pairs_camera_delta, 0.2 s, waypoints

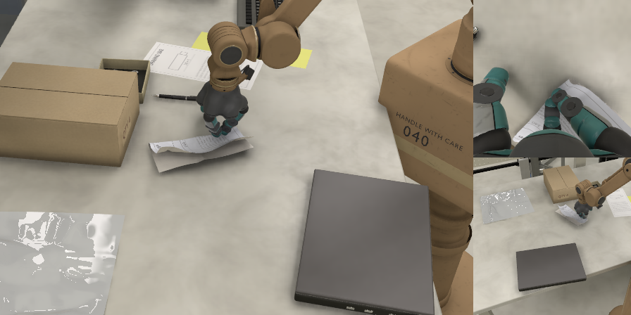R -37 -67 1507, -9 72 69, 43 65 -62, 44, tips 0 -77 120, 9 5 120, -9 5 120. Camera 910, 4 -78 -62

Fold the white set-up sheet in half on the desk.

position x=+0 y=+3 z=+3 rotation rx=+0.2 ry=+0.1 rz=-0.1 grip=+2 thumb thumb_x=+0 thumb_y=+0 thumb_z=+0 index index_x=+1 index_y=+1 index_z=+1 middle middle_x=-1 middle_y=+0 middle_z=+0
